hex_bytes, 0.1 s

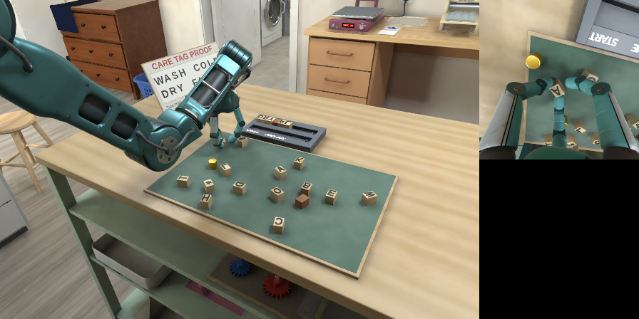R -73 461 802, 0 100 0, 66 0 -75, 27, tips 0 -21 153, 18 11 152, -20 12 152. Base. Camera 494, -3 55 83, 100 6 0

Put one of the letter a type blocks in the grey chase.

800800800800800800F098008167FF7E77F67FD8137F9800800800800
